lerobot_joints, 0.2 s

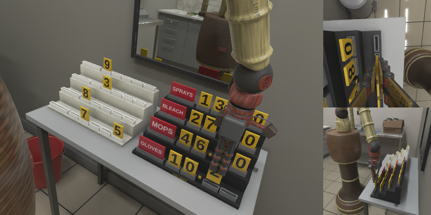R joints 21 44 38 69 2 28 -128, 615 -221 846, 1 1 -100, -96 -26 -1, 5. Torso joints 389. Base. Camera 131 -399 1272, 65 58 -49, 71 -69 13
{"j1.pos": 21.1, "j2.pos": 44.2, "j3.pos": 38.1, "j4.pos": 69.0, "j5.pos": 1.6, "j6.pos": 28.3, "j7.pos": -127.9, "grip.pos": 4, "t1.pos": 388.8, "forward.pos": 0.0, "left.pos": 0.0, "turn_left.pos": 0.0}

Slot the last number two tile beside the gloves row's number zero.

{"j1.pos": 21.1, "j2.pos": 44.2, "j3.pos": 38.0, "j4.pos": 69.0, "j5.pos": 1.7, "j6.pos": 28.3, "j7.pos": -127.9, "grip.pos": 0, "t1.pos": 388.7, "forward.pos": 0.0, "left.pos": 0.0, "turn_left.pos": 0.0}
